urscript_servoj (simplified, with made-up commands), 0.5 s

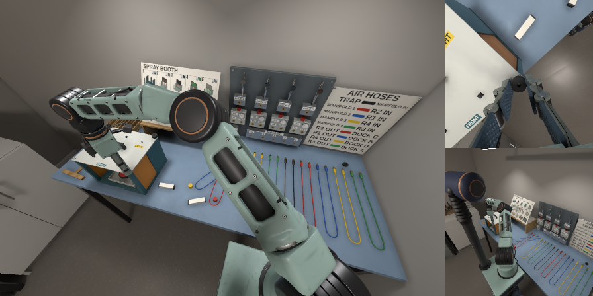R joints -49 60 53 58 -44 80 121, 233 607 217, -1 0 -100, -49 -87 1, 24. Torso joints 434. Base. Head 15 49. Camera -4 155 728, 64 18 -75, 27 -96 0
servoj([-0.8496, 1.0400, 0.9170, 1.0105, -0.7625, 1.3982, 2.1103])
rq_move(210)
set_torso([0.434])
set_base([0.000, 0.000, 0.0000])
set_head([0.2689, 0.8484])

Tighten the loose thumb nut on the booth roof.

servoj([-0.9011, 0.9963, 0.7745, 1.0084, -0.6425, 1.3586, 2.9436])
rq_move(231)
set_base([0.000, 0.000, 0.0001])
